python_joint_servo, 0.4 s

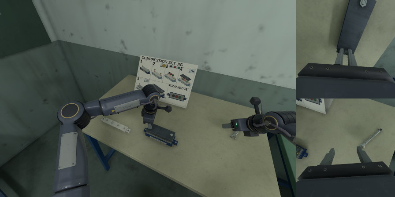R joints 109 21 101 113 136 -39 2, 444 -376 155, 56 5 -83, 9 -100 0, 68. L joints 10 67 70 83 108 -92 -36, 496 11 68, 0 -1 -100, -98 20 0, 13. Torso joints 443. Base. Camera 57 3 645, 76 4 -65, 5 -100 0
right.servo_j([1.899, 0.372, 1.763, 1.974, 2.378, -0.686, 0.026])
right.gripper.move(0.068)
left.servo_j([0.177, 1.177, 1.219, 1.442, 1.879, -1.614, -0.629])
left.gripper.move(0.013)
torso.move(0.443)
base.move(0.000, 0.000, 0.000)

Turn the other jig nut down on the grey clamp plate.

right.servo_j([1.895, 0.371, 1.756, 1.976, 2.376, -0.682, 0.027])
left.servo_j([0.192, 1.231, 1.286, 1.438, 1.816, -1.671, -1.506])
left.gripper.move(0.010)
torso.move(0.444)
